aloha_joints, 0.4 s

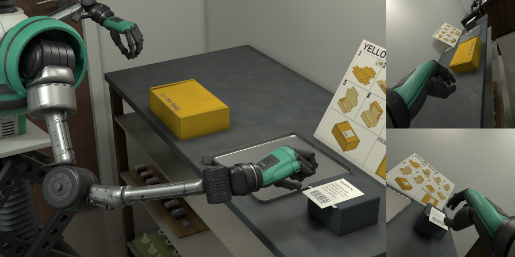R joints -15 34 63 87 102 -45 -63, 364 -704 957, 72 -16 -67, 66 -14 74, 27, tips 15 26 124, 24 67 125, 7 68 125, -10 40 66, -22 39 60. L joints 38 49 -22 98 99 -70 -50, 517 185 957, 12 -32 -94, -31 89 -34, 4, tips 15 -37 124, 21 -56 126, 4 -56 125, -12 -57 122, -27 -59 109. Torso joints 250. Base. Camera -538 -1496 1679, 55 71 -45, 78 -63 -3
[0.672, 0.859, -0.379, 1.704, 1.734, -1.219, -0.876, 0.04, 0.015, -0.037, 0.124, 0.021, -0.056, 0.126, 0.004, -0.056, 0.125, -0.012, -0.057, 0.122, -0.027, -0.059, 0.109, -0.268, 0.589, 1.105, 1.518, 1.788, -0.783, -1.103, 0.28, 0.015, 0.026, 0.124, 0.024, 0.067, 0.125, 0.007, 0.068, 0.125, -0.010, 0.040, 0.066, -0.022, 0.039, 0.060, 0.250, 0.000, 0.000, 0.000]

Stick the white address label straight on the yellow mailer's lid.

[0.672, 0.859, -0.379, 1.705, 1.734, -1.219, -0.876, 0.04, 0.015, -0.037, 0.124, 0.021, -0.056, 0.126, 0.004, -0.057, 0.125, -0.012, -0.057, 0.122, -0.027, -0.059, 0.109, 0.055, 0.407, 1.228, 1.210, 2.090, -1.051, -1.739, 0.28, 0.015, 0.026, 0.124, 0.025, 0.068, 0.125, 0.007, 0.068, 0.125, -0.010, 0.040, 0.066, -0.021, 0.039, 0.060, 0.250, 0.000, 0.000, 0.000]
